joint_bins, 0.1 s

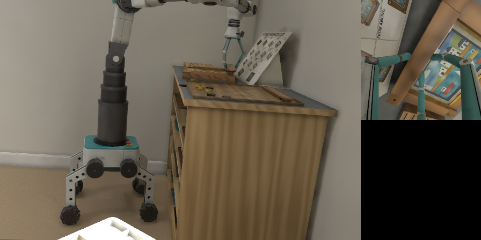R joints 105 43 -103 89 -84 83 63, 583 -168 869, 0 0 -100, -95 30 0, 47, tips 0 -31 200, 24 16 199, -25 16 199. Torso joints 273. Base. Camera -105 -1951 1016, 24 94 -23, 97 -22 8

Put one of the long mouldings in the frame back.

128 128 128 128 128 128 128 47 128 128 128 128 128 128 128 128 128 128 128 128 128
